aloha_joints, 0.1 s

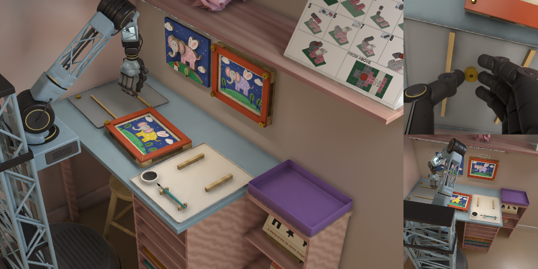R joints 14 45 47 108 -44 47 -130, 655 227 102, 0 1 -100, -99 -11 0, 21, tips 0 -22 175, 30 19 177, 0 22 178, -30 20 177. Torso joints 475. Base. Camera -567 -1775 1482, 52 63 -58, 77 -64 0
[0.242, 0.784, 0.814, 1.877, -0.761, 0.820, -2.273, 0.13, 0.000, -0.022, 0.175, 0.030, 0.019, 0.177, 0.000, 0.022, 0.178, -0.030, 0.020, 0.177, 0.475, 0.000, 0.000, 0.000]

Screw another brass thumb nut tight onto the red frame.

[0.317, 0.763, 0.796, 1.901, -0.755, 0.807, -2.292, 0.04, 0.000, -0.018, 0.174, 0.030, 0.019, 0.177, 0.000, 0.017, 0.177, -0.030, 0.020, 0.177, 0.475, 0.000, 0.000, 0.000]
